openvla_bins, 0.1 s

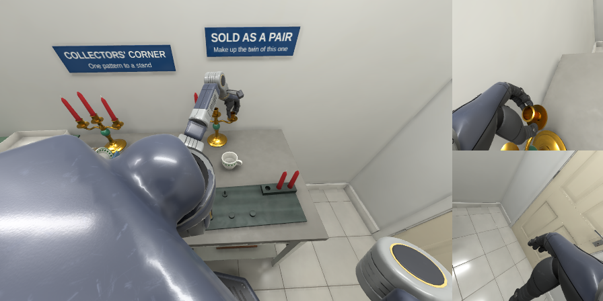R 494 435 235, 0 69 72, 82 -41 40, 96, tips 15 -12 123, 21 106 124, 4 106 125, -13 107 122, -28 104 102. L 31 -190 845, -1 69 72, -56 59 -57, 31, tips 14 -24 124, 24 -70 125, 6 -69 126, -10 -42 56, -22 -42 51. Base. Head 55 46. Camera 664, 0 -69 -72

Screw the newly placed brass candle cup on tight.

128 128 128 128 128 128 255 128 128 128 128 128 128 128 128 128 128 128 128 128 128 128 128 128 127 128 101 98 82 128 128 128 128 128 128 128 128 128 128 129 129 128 128 128 128 128 128 128 128
